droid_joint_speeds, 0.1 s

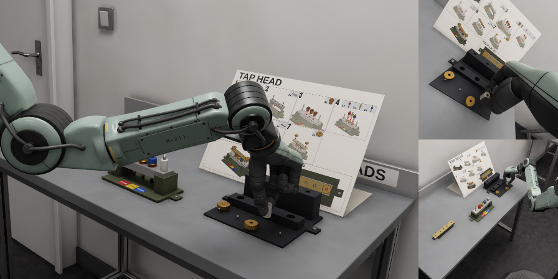R joints 43 30 78 30 -80 -47, 633 -359 66, 6 0 -100, 99 11 6, 2, tips 19 40 148, 23 70 149, 8 53 80, -13 49 72. Torso joints 676. Camera -70 -858 453, 69 66 -29, 71 -71 6

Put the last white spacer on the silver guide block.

[-0.23, -0.27, 0.76, -0.13, -0.34, 0.43, 1.00, 0.000, 0.000, 0.000, 0.000, 0.000, 0.000, 0.000, 0.006, -0.014, 0.000, 0.004, -0.015, 0.000]
